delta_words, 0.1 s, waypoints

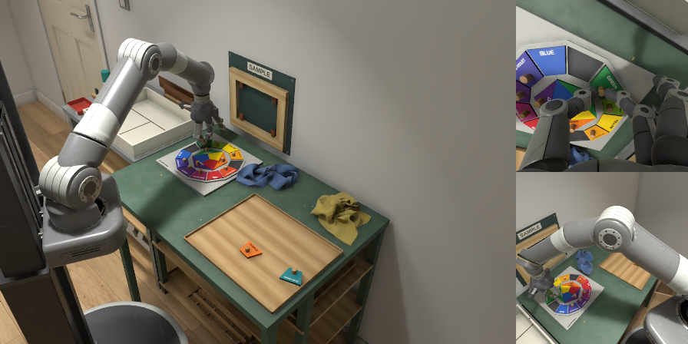R -197 958 1504, 1 100 -1, 40 1 92, 8, tips 0 -18 175, 30 95 176, 0 14 177, -30 96 176. Camera 1009, 1 60 80, 100 -2 0

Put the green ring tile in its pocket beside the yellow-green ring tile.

R down 5 tipaway 0 close 8t500509497i500500500m500486494r500500500
